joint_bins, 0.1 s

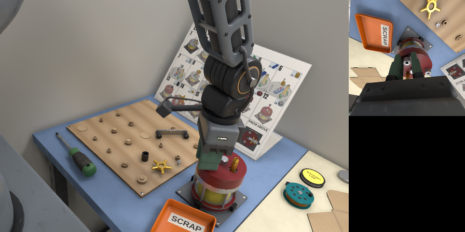R joints 14 32 116 0 32 33, 452 -96 109, 0 0 -100, 73 68 0, 21. Torso joints 519. Base. Camera 58 -277 455, 70 49 -52, 64 -75 15

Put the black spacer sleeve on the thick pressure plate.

128 125 128 128 132 128 58 128 128 128 128
